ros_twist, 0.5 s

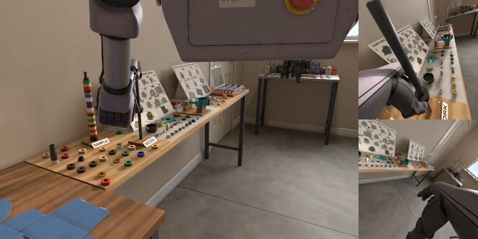R 465 -290 305, 0 0 -100, 100 0 0, 96, tips 15 -12 123, 26 105 124, 5 106 125, -16 106 122, -40 102 103. L 615 311 157, 2 -31 -95, -98 -18 3, 19, tips 15 -21 124, 22 -66 126, 5 -44 68, -12 -41 60, -27 -39 55. Base. Camera -470 116 445, 95 1 -30, 0 -100 -2

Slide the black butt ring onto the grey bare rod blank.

right_twist: {linear: {x: 0.000, y: 0.000, z: 0.000}, angular: {x: 0.00, y: 0.00, z: 0.00}}
right_gripper: {position: 0.096}
right_thumb: {thumb_x: 0.000, thumb_y: 0.000, thumb_z: 0.000}
right_index: {index_x: 0.000, index_y: 0.000, index_z: 0.000}
right_middle: {middle_x: 0.000, middle_y: 0.000, middle_z: 0.000}
right_ring: {ring_x: 0.000, ring_y: 0.000, ring_z: 0.000}
right_little: {little_x: 0.000, little_y: 0.000, little_z: 0.000}
left_twist: {linear: {x: -0.001, y: 0.000, z: -0.208}, angular: {x: 0.00, y: 0.00, z: 0.00}}
left_gripper: {position: 0.003}
left_thumb: {thumb_x: 0.001, thumb_y: -0.016, thumb_z: -0.003}
left_index: {index_x: -0.002, index_y: 0.013, index_z: -0.004}
left_middle: {middle_x: 0.000, middle_y: 0.000, middle_z: -0.005}
left_ring: {ring_x: 0.000, ring_y: 0.000, ring_z: -0.004}
left_little: {little_x: 0.000, little_y: 0.000, little_z: -0.002}
cmd_vel: {linear: {x: 0.000, y: 0.000}, angular: {z: 0.000}}
